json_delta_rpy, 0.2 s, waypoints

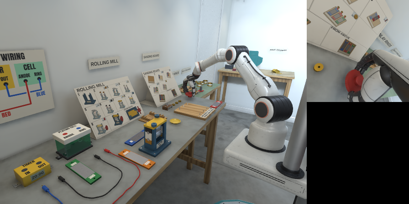R 754 -450 59, -5 -21 -98, 94 -34 2, 70, tips 21 21 177, 34 112 178, 8 112 178, -14 58 81, -30 59 74. Base. Camera -59 928 527, 63 -70 -33, -74 -67 0

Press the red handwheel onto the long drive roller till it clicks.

{"arm": {"position": {"x": -17.2, "y": 38.3, "z": 18.4}, "rotation": {"roll": 4.1, "pitch": -1.9, "yaw": 1.4}, "grip": 0.41, "thumb": {"thumb_x": 3.5, "thumb_y": 48.7, "thumb_z": -13.2}, "index": {"index_x": -2.6, "index_y": -25.1, "index_z": -4.1}, "middle": {"middle_x": -0.2, "middle_y": -25.4, "middle_z": -6.9}, "ring": {"ring_x": 0.0, "ring_y": 2.0, "ring_z": -2.0}, "little": {"little_x": 0.2, "little_y": 0.3, "little_z": -1.4}}, "base": {"forward": 0.1, "left": 0.0, "turn_left": 0.0}}
